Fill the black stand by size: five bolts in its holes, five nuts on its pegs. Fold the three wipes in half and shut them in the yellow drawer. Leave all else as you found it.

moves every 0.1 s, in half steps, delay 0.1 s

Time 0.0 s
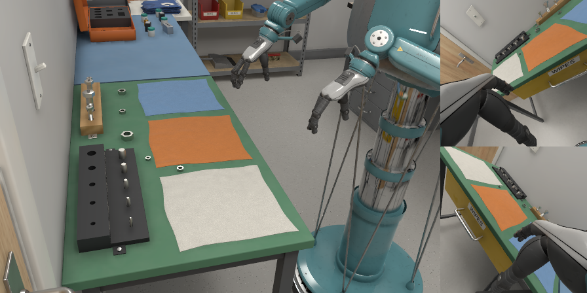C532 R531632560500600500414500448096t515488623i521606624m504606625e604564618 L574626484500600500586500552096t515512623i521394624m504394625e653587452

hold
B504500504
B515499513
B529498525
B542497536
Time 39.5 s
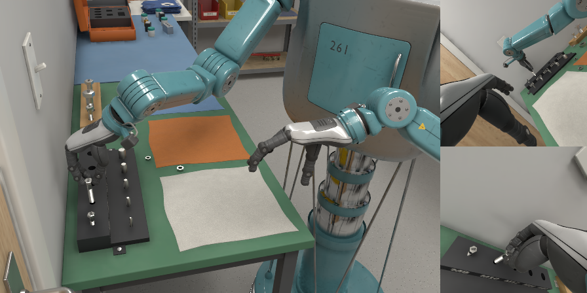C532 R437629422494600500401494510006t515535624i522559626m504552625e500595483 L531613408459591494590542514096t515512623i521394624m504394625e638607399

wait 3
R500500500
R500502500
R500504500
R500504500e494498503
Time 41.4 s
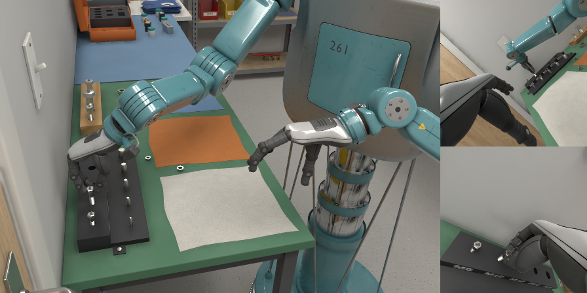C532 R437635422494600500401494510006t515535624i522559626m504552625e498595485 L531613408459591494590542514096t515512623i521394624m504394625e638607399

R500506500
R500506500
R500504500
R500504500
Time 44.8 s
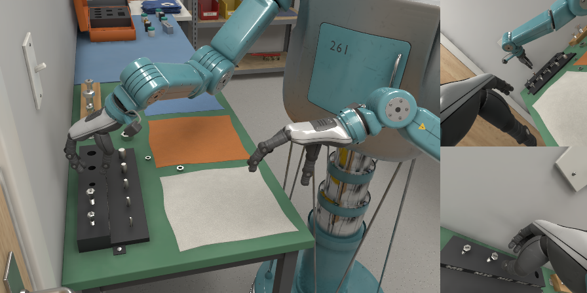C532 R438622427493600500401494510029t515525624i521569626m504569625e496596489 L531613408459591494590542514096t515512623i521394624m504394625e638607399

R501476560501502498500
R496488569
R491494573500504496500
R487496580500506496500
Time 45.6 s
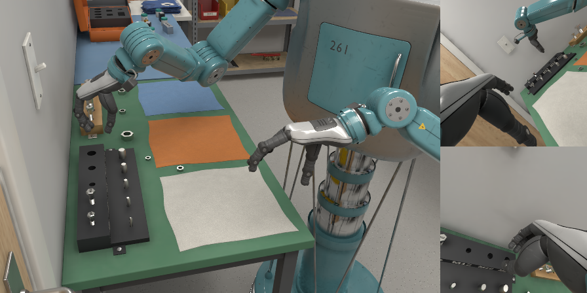C532 R433618462500600499402500518029t515525624i521569626m504569625e494600512 L531613408459591494590542514096t515512623i521394624m504394625e638607399

R475500589501508498500
R473500588501508498500
R472500590501506498500
R471502592500506500500
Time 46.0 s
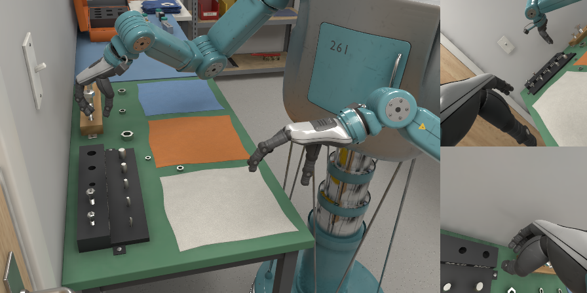C532 R428618481500600500403501523029t515525624i521569626m504569625e494600525 L531613408459591494590542514096t515512623i521394624m504394625e638607399

R471504589500506500500
R471504585
R471506580502504501500e505488553
R471506573502504501500
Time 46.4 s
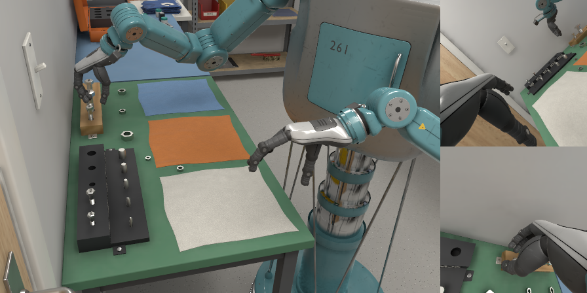C532 R422619498500600500403500526029t515525624i521569626m504569625e495598537 L531613408459591494590542514096t515512623i521394624m504394625e638607399

R473508565500504500500
R474510554
R477512545
R478524536
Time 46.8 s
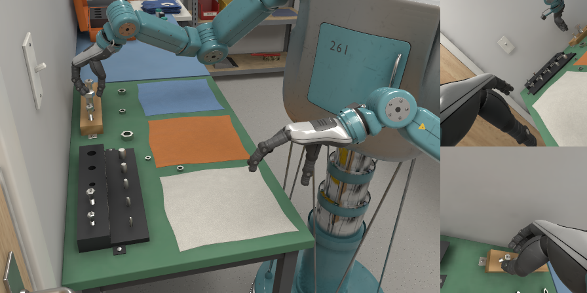C532 R417620508501600499404501527029t515525624i521569626m504569625e496597542 L531613408459591494590542514096t515512623i521394624m504394625e638607399

R480538528
R483546522
R486542517
R492526509
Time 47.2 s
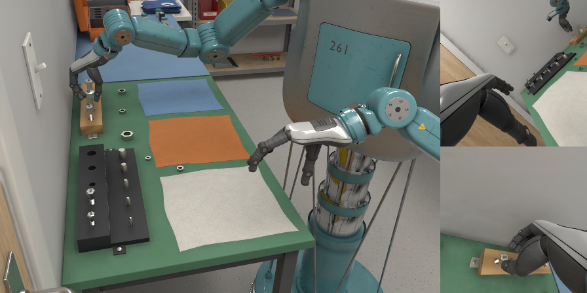C532 R413630513501600500404501527029t515525624i521569626m504569625e498598543 L531613408459591494590542514096t515512623i521394624m504394625e638607399

R496510503
hold
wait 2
R500502500
R500506500
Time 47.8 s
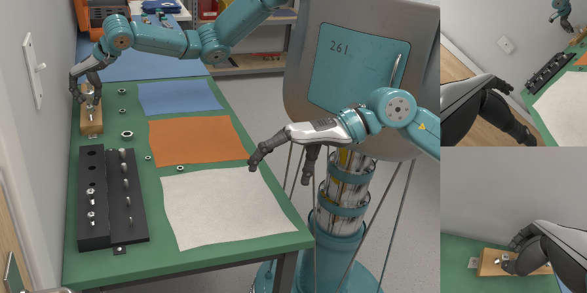C532 R413630513500600500404500527029t515525624i521569626m504569625e498598543 L531613408459591494590542514096t515512623i521394624m504394625e638607399

R500508500
R501510498
R501512498
R500514500
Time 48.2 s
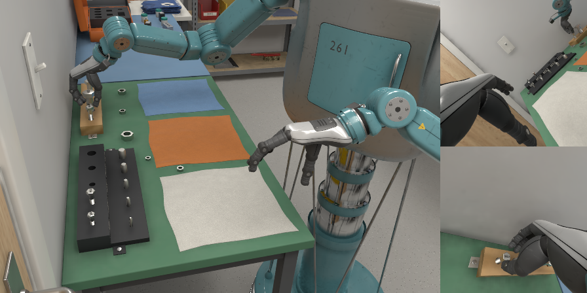C532 R413632513500600500404500527029t515525624i521569626m504569625e499598543 L531613408459591494590542514096t515512623i521394624m504394625e638607399

R500512500
R500512500
R500510500
hold
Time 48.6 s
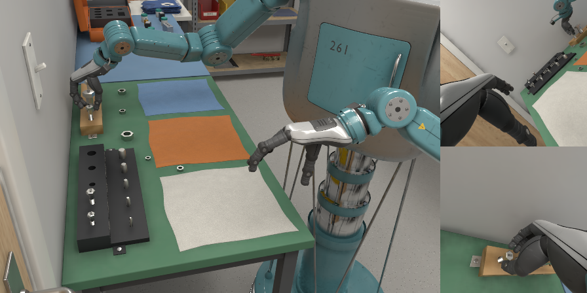C532 R413635513500600500404500527029t515525624i521569626m504569625e499599543 L531613408459591494590542514096t515512623i521394624m504394625e638607399

hold
R500500500
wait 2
Rt500505500i500494500m500496500
hold
Rt500505500i500494500m500496500
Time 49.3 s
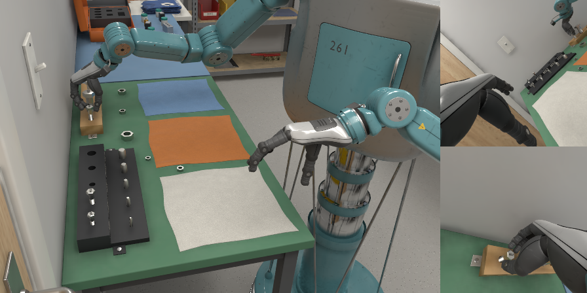C532 R413635513500600500404500527022t515528624i521564626m504566625e499599543 L531613408459591494590542514096t515512623i521394624m504394625e638607399

Rt500504500i500494500m500496500
Rt500504500i500494500m500496500
Rt500504500i500494499m500496500
Rt500499500i500499499m500496500
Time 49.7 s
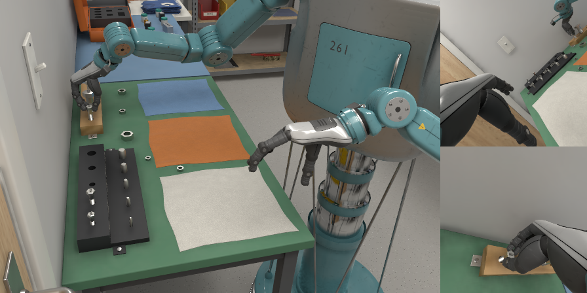C532 R413635513500600500404500527014t515531625i521559626m504561625e499599543 L531613408459591494590542514096t515512623i521394624m504394625e638607399

Rm500496500
Rt500504499i500498500m501500500
Rt501510498i500494499m500500499
Rt501515496i500491498m500499499
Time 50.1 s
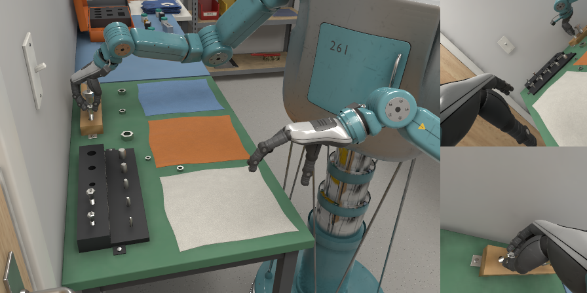C532 R413635513500600500404500527012t515532624i521558626m504560625e499599543 L531613408459591494590542514096t515512623i521394624m504394625e638607399

Rt501515495i500491496m500496498
Rt501513496i499491497m500495498
hold
Rm501494498
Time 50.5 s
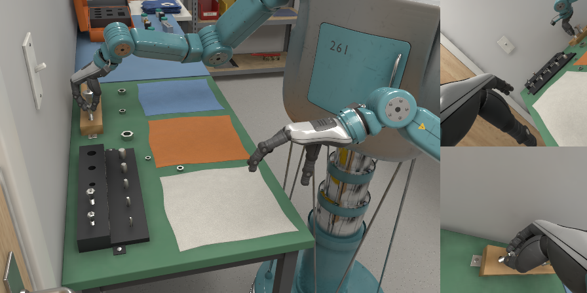C532 R413635513500600500404500527010t515534624i521557625m503560625e499599543 L531613408459591494590542514096t515512623i521394624m504394625e638607399

hold
hold
R500498500
R500494500
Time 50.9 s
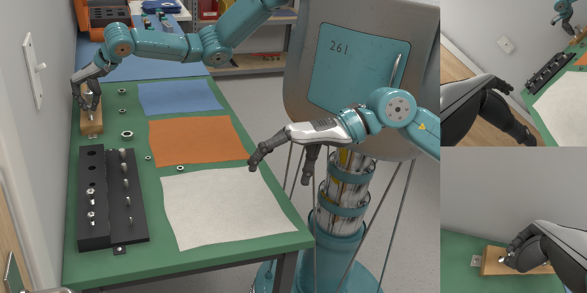C532 R413635513500600500404500527010t515534624i521556625m504560625e499599543 L531613408459591494590542514096t515512623i521394624m504394625e638607399

R500488500
R500486500
R500488500
R500488500
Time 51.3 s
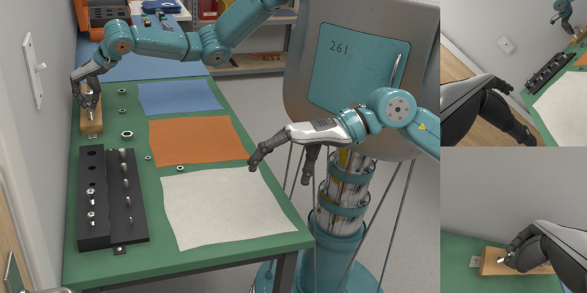C532 R413633513500600500404500527010t515534624i521556625m504560625e499599543 L531613408459591494590542514096t515512623i521394624m504394625e638607399

R500486500
R500486500
R500488500
R500488500
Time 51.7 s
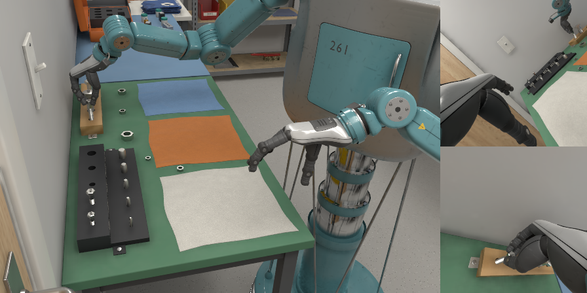C532 R413630513500600500404500527010t515534624i521556625m504560625e498598543 L531613408459591494590542514096t515512623i521394624m504394625e638607399

R500488500t502514496i499491496m500494497
R500488500t502516495i499489496m500493497
Rt503517494i499489495
hold
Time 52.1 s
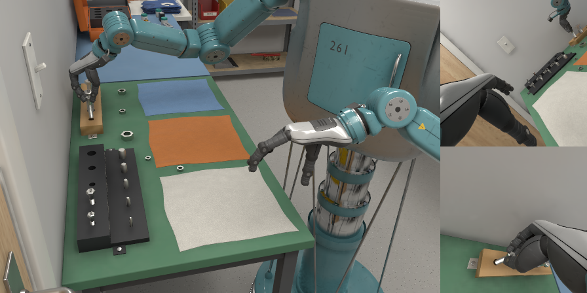C532 R413628513500600500404500527009t515534624i521556625m504560625e498597543 L531613408459591494590542514096t515512623i521394624m504394625e638607399

hold
R510482503t502517494
R519464504
R528458500
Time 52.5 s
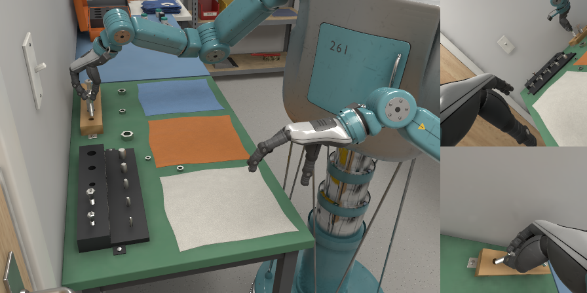C532 R415624514500600500404500527009t515534624i520556625m504560625e498597544 L531613408459591494590542514096t515512623i521394624m504394625e638607399

R535464490
R548474472e510504506
R556482458
R552490444
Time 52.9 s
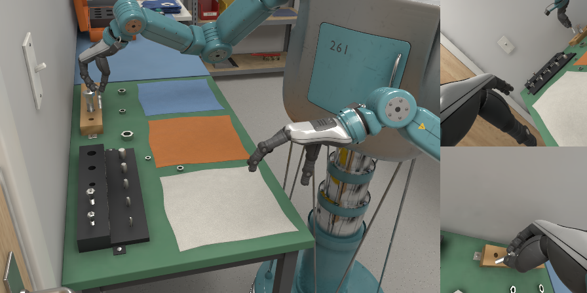C532 R425618507500600500404500527009t515534624i520556625m504560625e500598545 L531612408459591494590542514096t515512623i521394624m504394625e638607399

R542496434500498500500
R532500422500496500500
R527500414501494498500
R523500410501494498500
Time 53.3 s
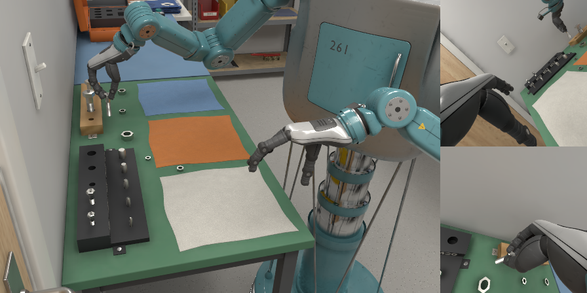C532 R432618493500600500403500525009t515534624i520556625m504560625e499601537 L531613408459591494590542514096t515512623i521394624m504394625e638607399

R518500407500494500500
R514500405498494499500
R512498406498494499500
R510500409
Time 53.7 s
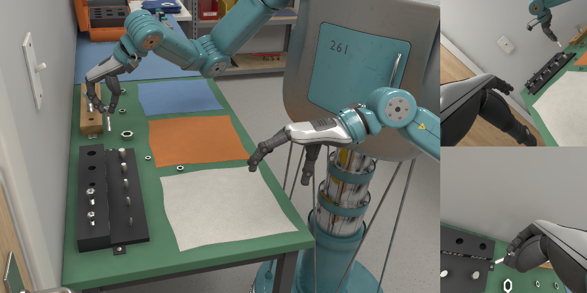C532 R435618471500600500402500521009t515534624i520556625m504560625e495601523 L531613408459591494590542514096t515512623i521394624m504394625e638607399

R506502412
R499504412
R493508414
R489512421t501516495i500489496
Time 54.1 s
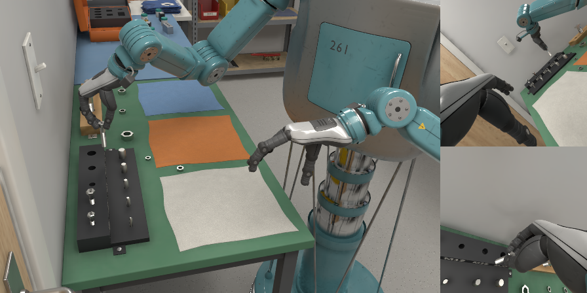C532 R435619453501600500402501521009t515534624i520556625m504560625e494600508 L531613408459591494590542514096t515512623i521394624m504394625e638607399

R488514427
R491514435
R496516442
R497522452e500488468
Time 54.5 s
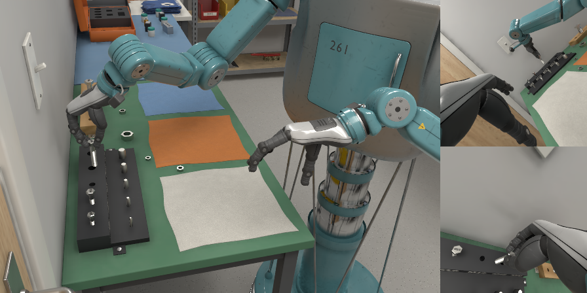C532 R433622441501600500402501521009t515534624i521556625m504560625e494596496 L531613408459591494590542514096t515512623i521394624m504394625e638607399

R498526462
R500518479
Rt501514496i499492497
R500500500t500511497i499493498m500494498
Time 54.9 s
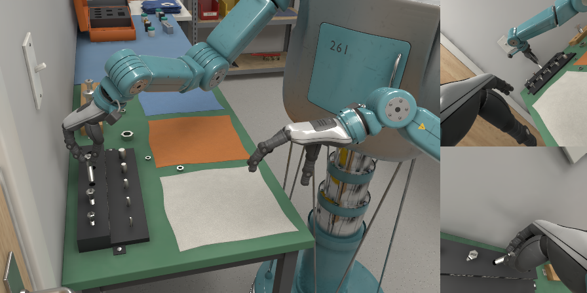C532 R433626436500600500402500520009t515534624i521556625m504560625e494595492 L531613408459591494590542514096t515512623i521394624m504394625e638607399

hold
hold
Rt501512496m501495497
hold
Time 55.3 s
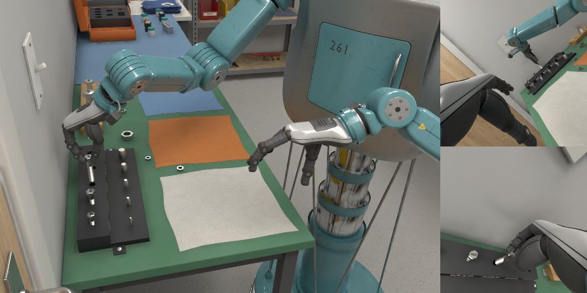C532 R433626436500600500402500520009t515533625i521556625m504559625e494595492 L531613408459591494590542514096t515512623i521394624m504394625e638607399

R500500500
R499504497502500501500
R499506497504500500500
R500506496506500501500
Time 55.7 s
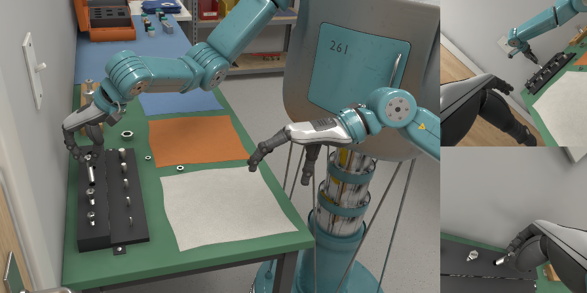C532 R432627436500600502402500520010t515533624i521556625m504560625e494595492 L531613408459591494590542514096t515512623i521394624m504394625e638607399

R500506496
R500506496504500500500
R501504498
hold
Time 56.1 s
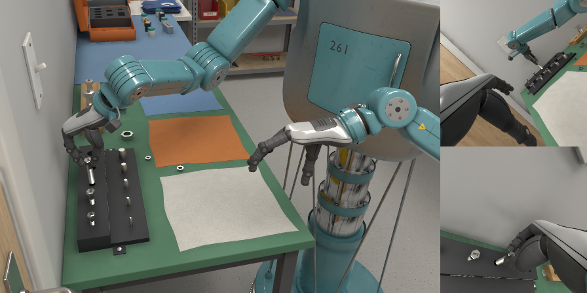C532 R433628435500600504402499520010t515533624i521556625m504560625e494594490 L531613408459591494590542514096t515512623i521394624m504394625e638607399

hold
hold
R500500500499500502500
R500500500496500503500
R500500500495500502500
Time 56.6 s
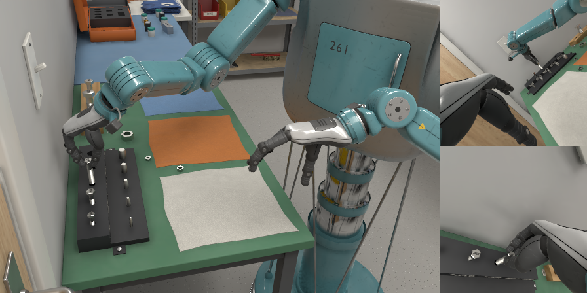C532 R433628435499600503402498520010t515533624i521556625m504560625e494595491 L531613408459591494590542514096t515512623i521394624m504394625e638607399

R500502500
R500504500499500502500
hold
R500502500
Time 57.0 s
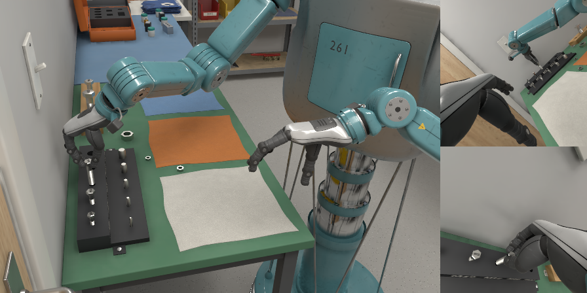C532 R433628435498600502402498520010t515533624i521556625m504560625e495596491 L531613408459591494590542514096t515512623i521394624m504394625e638607399

R500504500
R500506500
R500506500
R500506500
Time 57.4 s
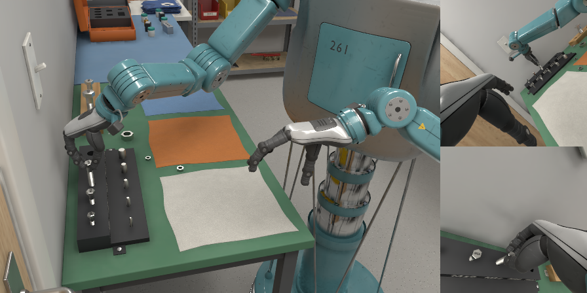C532 R433629435498600502402498520010t515533624i521556625m504560625e495596492 L531613408459591494590542514096t515512623i521394624m504394625e638607399

R502508501
R500510500
R500510500
R500508500
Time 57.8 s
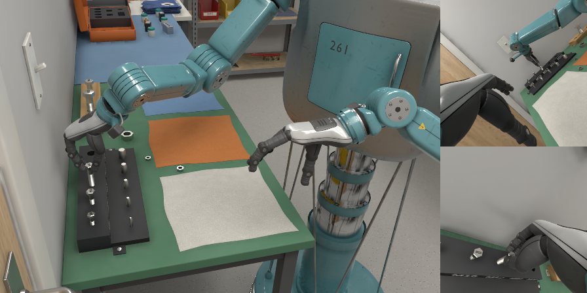C532 R433631435498600502402498521010t515533624i521556625m504560625e495596492 L531613408459591494590542514096t515512623i521394624m504394625e638607399

R500508500
R500508500
R500508500t502512497i499492497m500495498
R500508500
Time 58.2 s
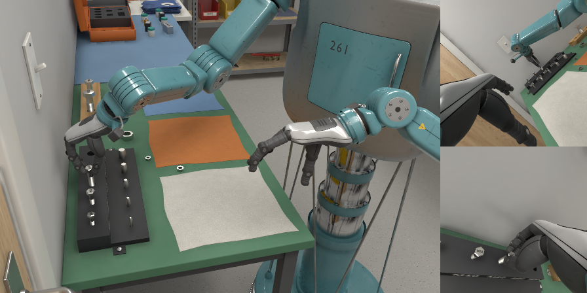C532 R432633435498600502402498521010t515533624i521556625m504560625e496597492 L531613408459591494590542514096t515512623i521394624m504394625e638607399

R500508500
R500506500
R500504500
R502504501
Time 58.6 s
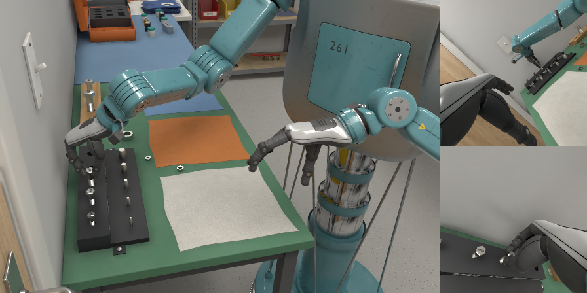C532 R432634435498600502402498520010t515533625i521556625m504560624e496597492 L531613408459591494590542514096t515512623i521394624m504394625e638607399

R502504501
R500506500
hold
R500500500t502514495i500491496
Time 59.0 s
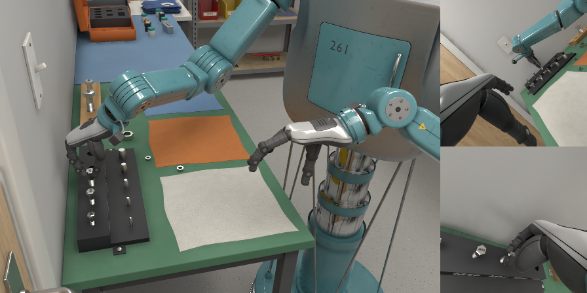C532 R432635435498600502402497520009t515533625i521556625m504559624e496597492 L531612408459591494590542514096t515512623i521394624m504394625e638607399

Rt502515495
hold
Rm500494498
hold
